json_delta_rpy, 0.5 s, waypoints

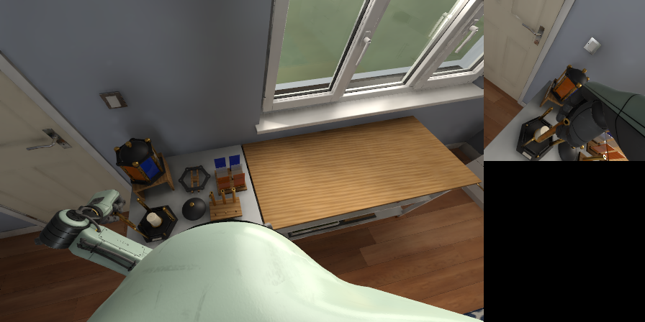R 429 394 1089, 1 0 -100, 100 5 1, 6, tips 20 42 148, 31 66 150, 8 69 150, -13 51 67. Base. Camera 101 -11 1787, 56 -10 -82, -18 -98 0

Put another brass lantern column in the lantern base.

{"arm": {"position": {"x": -1.4, "y": 10.4, "z": -12.8}, "rotation": {"roll": 0.4, "pitch": 0.0, "yaw": -0.5}, "grip": 0.00, "thumb": {"thumb_x": 0.9, "thumb_y": 12.4, "thumb_z": -4.0}, "index": {"index_x": -1.1, "index_y": -5.8, "index_z": -2.3}, "middle": {"middle_x": -0.5, "middle_y": -6.6, "middle_z": -2.9}, "ring": {"ring_x": 0.0, "ring_y": 0.0, "ring_z": -0.1}}}
